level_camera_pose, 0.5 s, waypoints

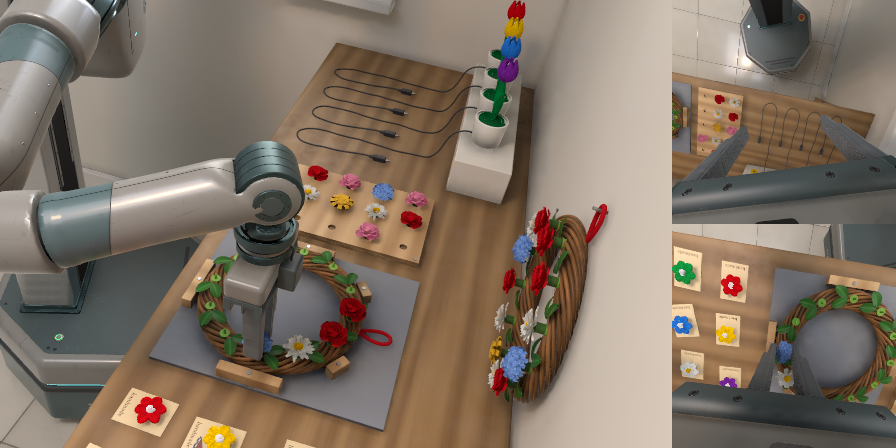R -22 671 533, 0 100 -1, 27 0 96, 27. L 2 415 1187, 0 100 0, -8 0 100, 128. Camera 728, 8 65 76, 99 -12 0
R495668383500600499527500596027 L500604547500600500492500600128

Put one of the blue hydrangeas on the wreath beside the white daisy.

R495668383500600500527500596050 L501604547500600500492500600128
